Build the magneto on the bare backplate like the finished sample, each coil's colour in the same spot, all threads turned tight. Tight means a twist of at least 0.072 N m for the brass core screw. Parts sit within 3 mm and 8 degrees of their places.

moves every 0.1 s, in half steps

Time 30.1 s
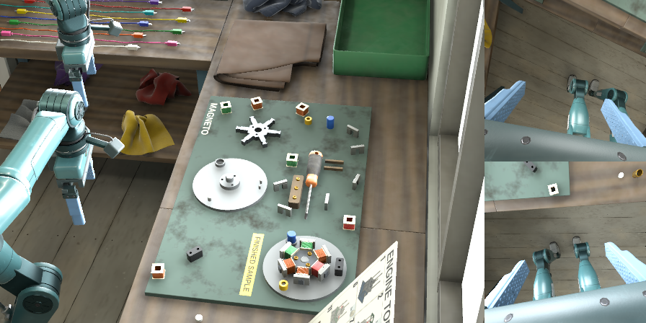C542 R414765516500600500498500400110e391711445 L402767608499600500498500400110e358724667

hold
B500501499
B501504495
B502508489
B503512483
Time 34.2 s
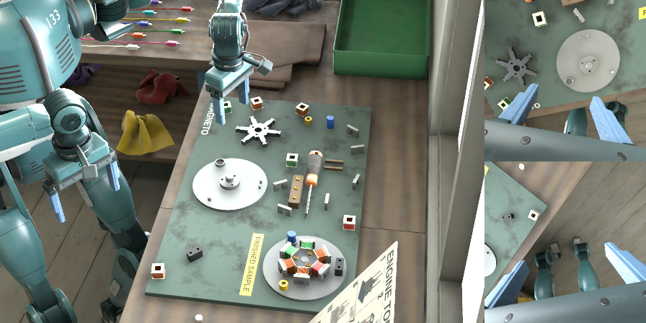C542 R416765513500600500424500435110e347711484 L483782601499600500442500419075e482725675

L534576582499470498500
L533578581501470497500
L531578577502470499500
L529578569500472500500
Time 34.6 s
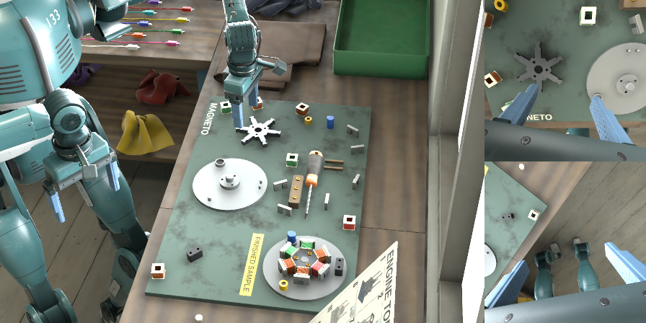C542 R416765513500600500424500435110e347711484 L490799617500600500461500408075e473722686

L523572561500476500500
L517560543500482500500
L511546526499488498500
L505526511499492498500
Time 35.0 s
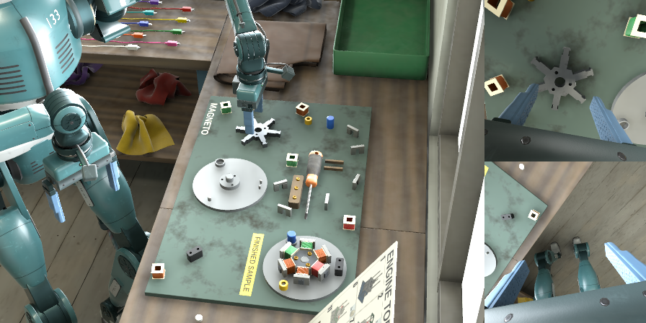C542 R416765513500600500424500435110e347711484 L494812626500600500475500403075e472721688

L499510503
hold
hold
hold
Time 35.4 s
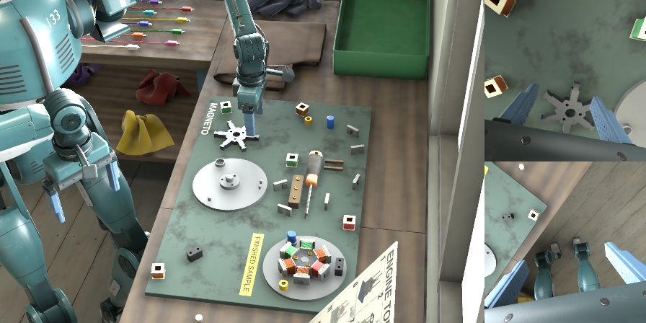C542 R416765513500600500424500435110e347711484 L494813627500600500476500403075e472721688

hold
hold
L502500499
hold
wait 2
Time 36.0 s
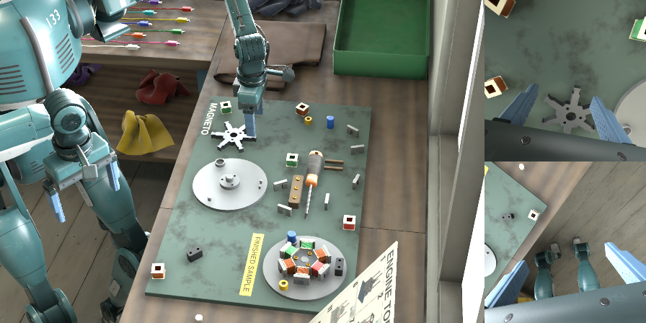C542 R416765513500600500424500435110e347711484 L494813627500600500476500403075e472721688

L487494498
L474488495500496500500
L455490492500494500500e493502507
L445496491500494500500e493504507
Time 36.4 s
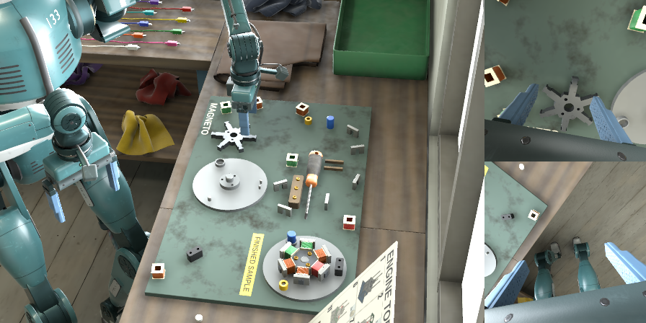C542 R416765513500600500424500435110e347711484 L489812626500600500478500402075e471721689

L450502491500494500500
L461508494
L478508495501498502500
L492506498
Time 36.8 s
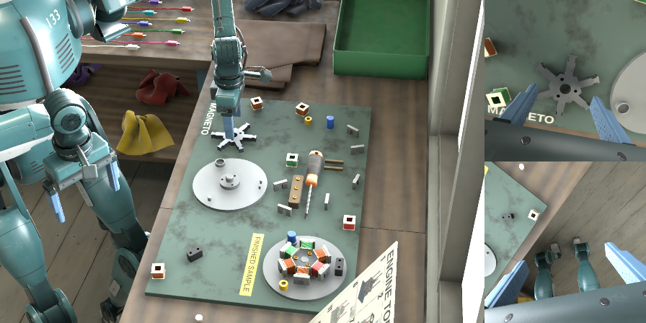C542 R416765513500600500424500435110e347711484 L480813624500600500481500402075e471721689

hold
hold
hold
L500518500
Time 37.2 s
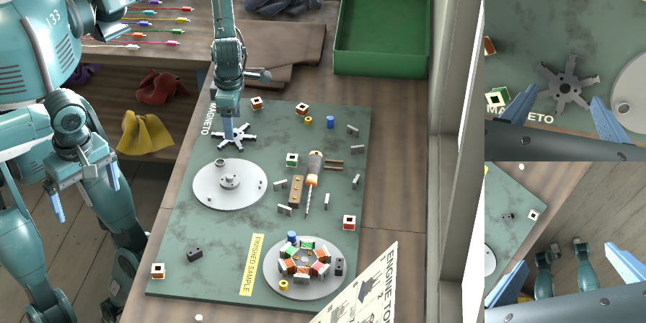C542 R416765513500600500424500435110e347711484 L480813624500600500481500402075e471721689

L498534501
L498542501
L500536500498498501460
L500522500498498501460
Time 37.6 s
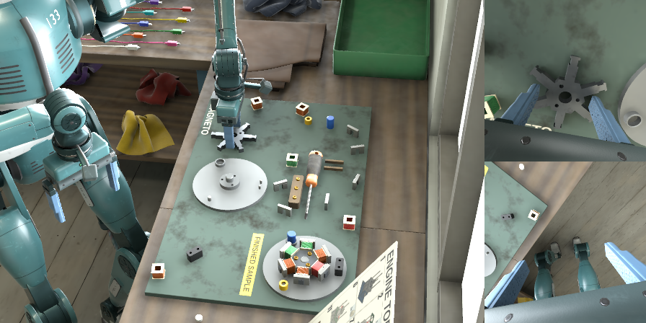C542 R416765513500600500424500435110e347711484 L480821624499600500482500402067e474723686

L500508500500500500460
L500500500500502500460
L499500498500500500460
L500500500500500500460
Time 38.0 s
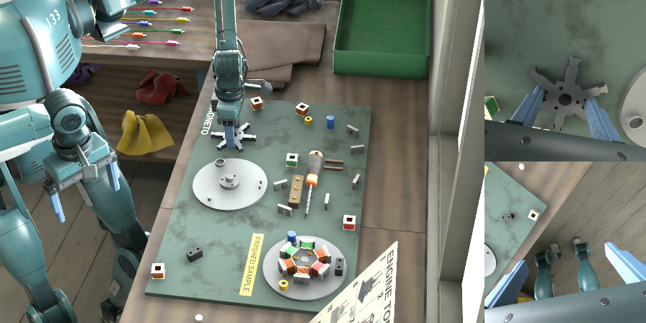C542 R416765513500600500424500435110e347711484 L480821624499600500482500402058e474724686

L500500500500500500460
hold
hold
hold
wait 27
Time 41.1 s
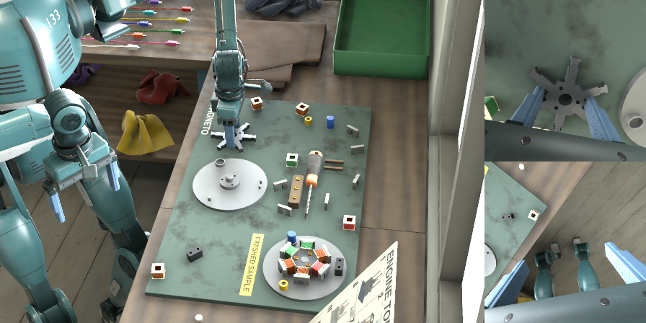C542 R416765513500600500424500435110e347711484 L480821624499600500482500402058e474724686

hold
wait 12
L499496498
L499482491500496500500
L498464478500490500500
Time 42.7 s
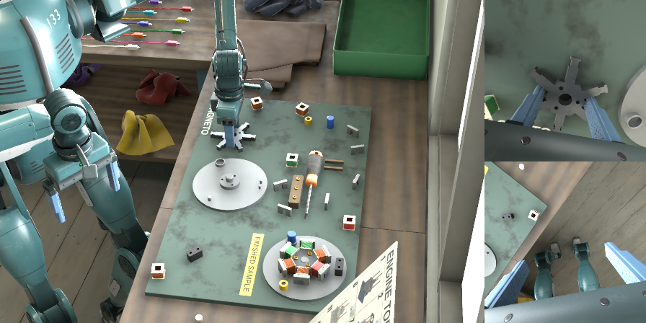C542 R416765513500600500424500435110e347711484 L480820624499600500483500401058e474723686

L498456447500480500500
L496458413500470500500
L495464388500462500500
L492472380500460500500
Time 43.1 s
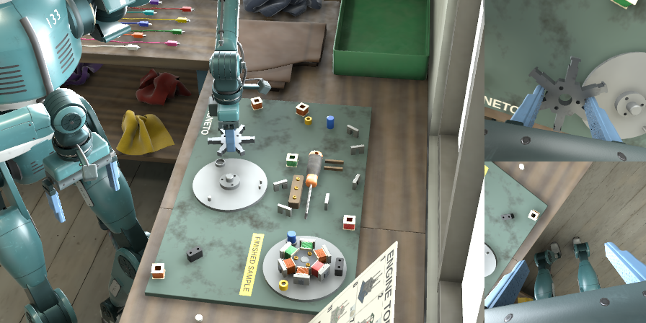C542 R416765513500600500424500435110e347711484 L479812608499600500503500400058e481728677

L493482382499462498500
L494490391499464498500e544528400
L495504416497470499500e530518418
L496512444498478501500
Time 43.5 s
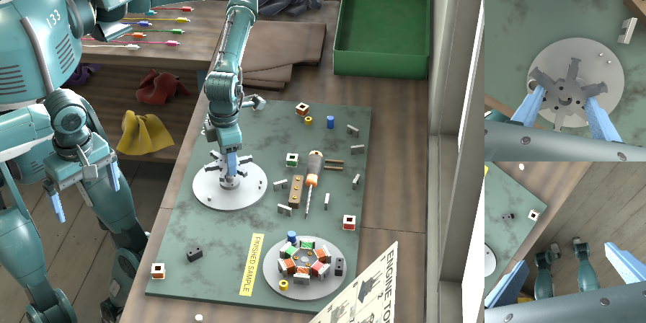C542 R416765513500600500424500435110e347711484 L478810586500600500528500404058e491734657

L498512473500488500500
L499506491500494500500
L500500500
hold
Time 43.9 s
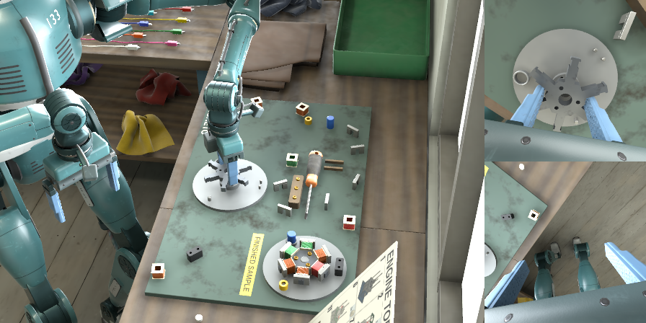C542 R416765513500600500424500435110e347711484 L478812583500600500534500406058e492735653

hold
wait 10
L503500501
L503502501
L503504501
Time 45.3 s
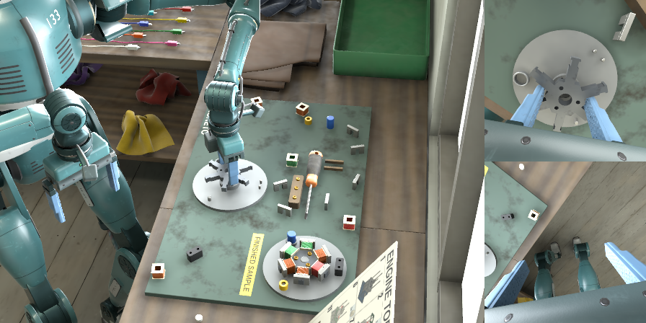C542 R416765513500600500424500435110e347711484 L478812583500600500533500406058e492735653

L501504502
L500506500
L500506500
L500508500
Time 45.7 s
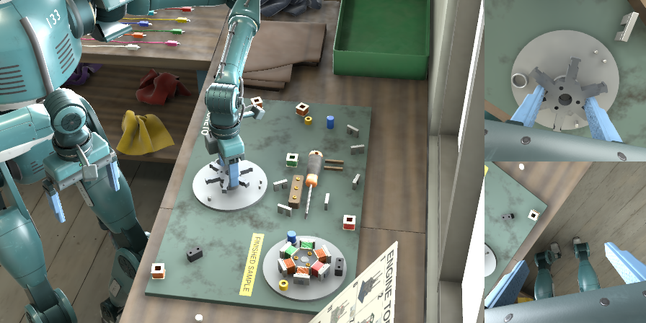C542 R416765513500600500424500435110e347711484 L479814583500600500533500406058e492736653

L500510500
L500510500
L500508500
L498506501
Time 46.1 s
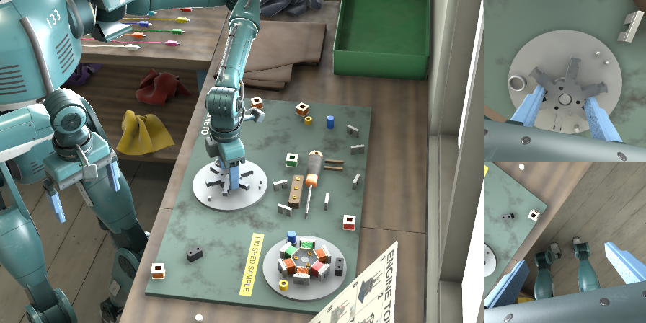C542 R416765513500600500424500435110e347711484 L479816583500600500534500406058e491737652

hold
hold
L500500500
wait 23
L500500500500500500510
hold
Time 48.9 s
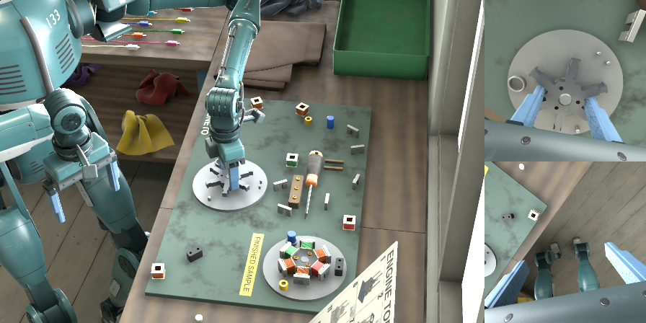C542 R416765513500600500424500435110e347711484 L479817583500600500533500406061e491737652

hold
hold
hold
L502486499
L506468499
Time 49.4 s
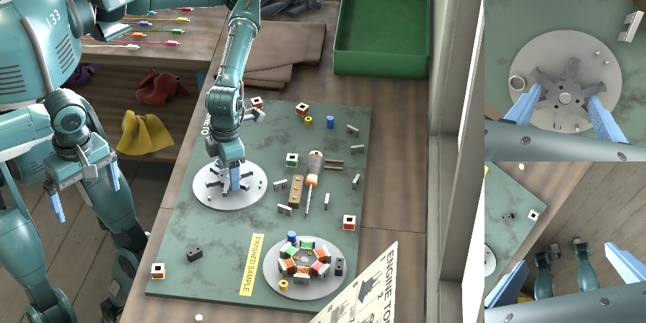C542 R416765513500600500424500435110e347711484 L479815583500600500533500406068e491737653

L534460498
L571466496500500500460
L600478495500500500460
L615488493500500500460
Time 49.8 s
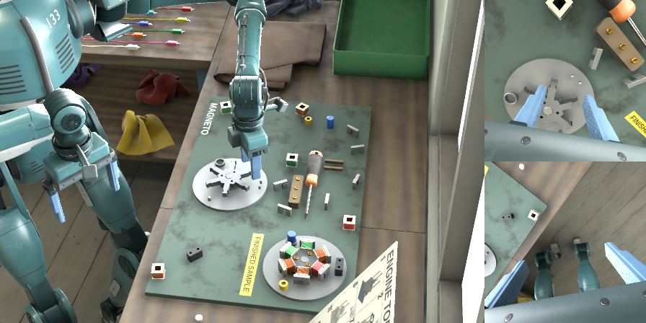C542 R416765513500600500424500435110e347711484 L494809582499600500533500406048e491734654

L616498494502500499465
L609506494
L587516496
L559522497499500498500
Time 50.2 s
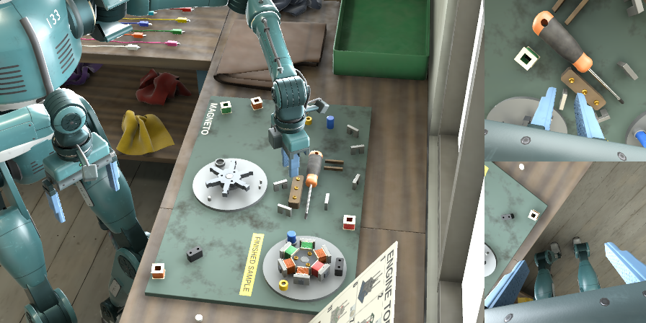C542 R416765513500600500424500435110e347711484 L515810581499600500534501406028e492735650

L532520499
hold
hold
L500500500
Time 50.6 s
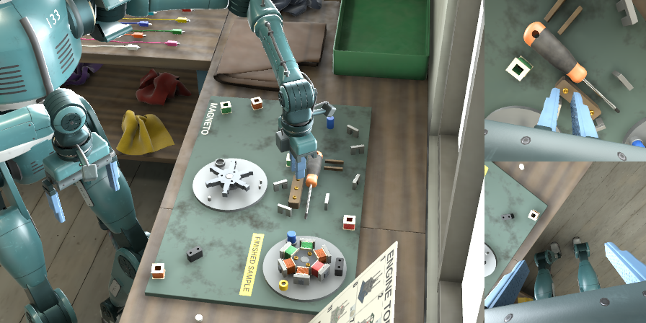C542 R416765513500600500424500435110e347711484 L517812581500600500533500406018e493736648

hold
hold
L499510498e501496497
L499520498
L499522498
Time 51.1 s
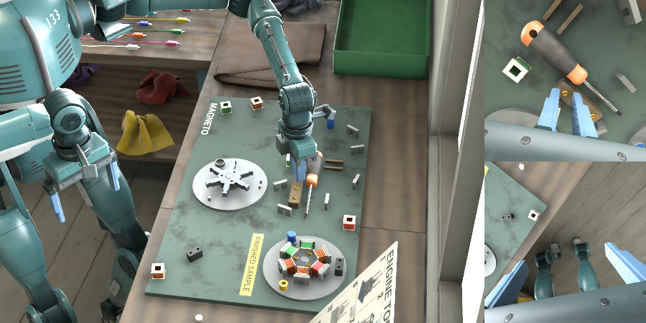C542 R416765513500600500424500435110e347711484 L517815580500600500534500406018e493736647

L500518500500500500482
L500510500
L500504500
hold
L500498500
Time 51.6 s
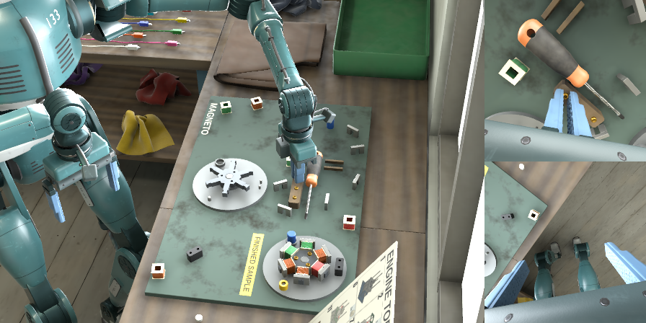C542 R416765513500600500424500435110e347711484 L517816580500600500534500406008e493737647

L500482500
L496462500
L470448504
L438448510
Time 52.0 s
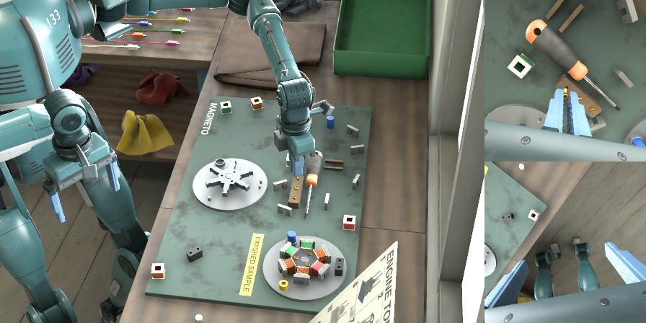C542 R416765513500600500424500435110e347711484 L515810581500600500533500406008e493734649

L408460514
L388478517
L386494516
L395506516
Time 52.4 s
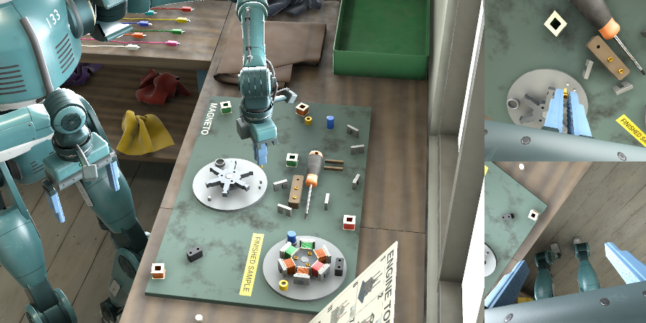C542 R416765513500600500424500435110e347711484 L494804584501600500533500406008e491732657

L418516513
L445520510e500500500
L473516505
L491508501498500501500
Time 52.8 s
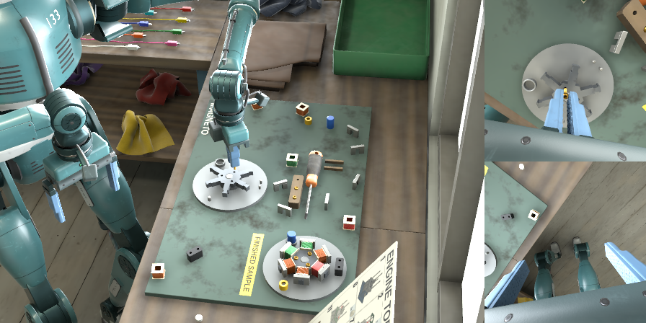C542 R416765513500600500424500435110e347711484 L481808586501600500534500406008e491733658

hold
hold
hold
L502502499499500506500
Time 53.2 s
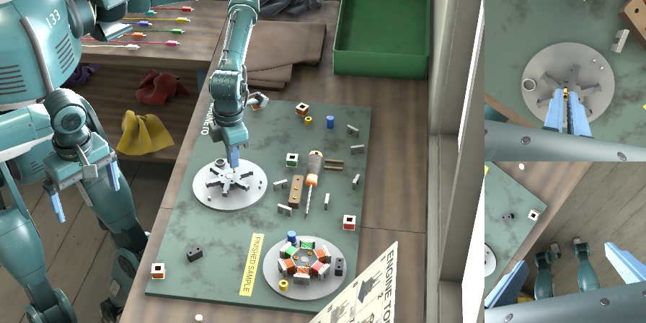C542 R416765513500600500424500435110e347711484 L481808586500600500533500406008e490733658

L503504501496500509500
L503506501496500509500
L500506500
L500506500
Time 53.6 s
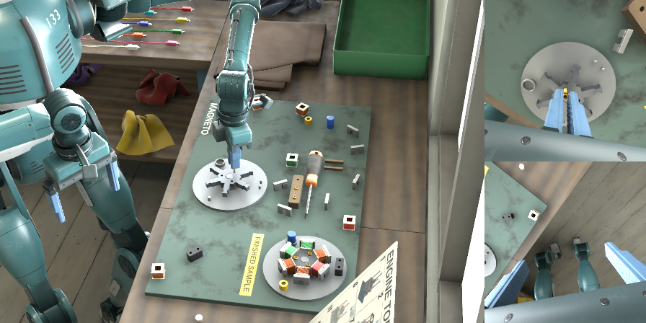C542 R416765513500600500424500435110e347711484 L481809586495600498533500406008e490733659

L500508500
L500512500
L500514500
L500514500
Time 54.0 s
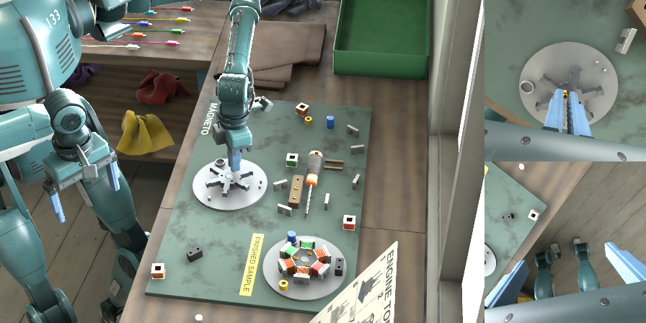C542 R416765513500600500424500435110e347711484 L481811586495600498533500406008e490734659

L500512500
L498508501
L498504501
hold
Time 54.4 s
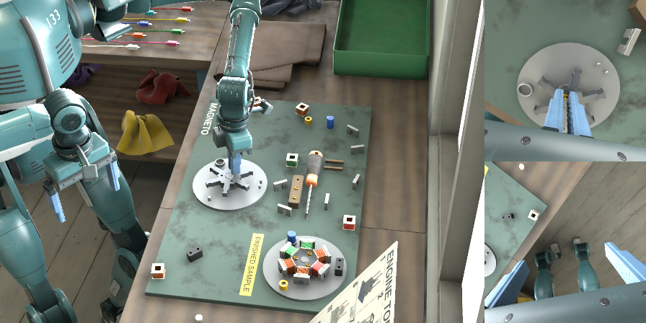C542 R416765513500600500424500435110e347711484 L481813586495600498533500406008e490734658

hold
L500500500500536500500
L499500498500572500500
L499500498500598500500
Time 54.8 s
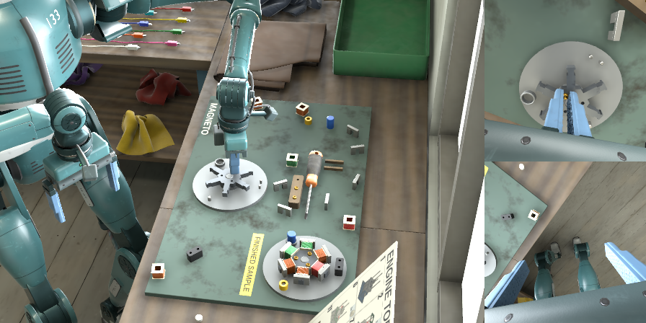C542 R416765513500600500424500435110e347711484 L481813586495600500501500400008e490734658

L499500498500612500500
L499500498500618500500e506496482
L499500498500620500500
L499500498500620500500
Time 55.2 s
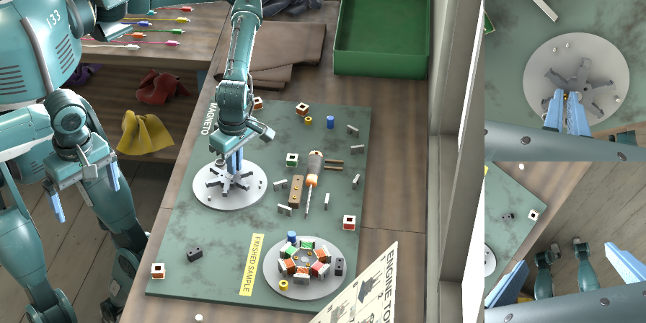C542 R416765513500600500424500435110e347711484 L481813586496600504426500433008e491734655

L499500498500620500500
L499500498500620500500
L499500498500620500500e504492491
L499500498500620500500
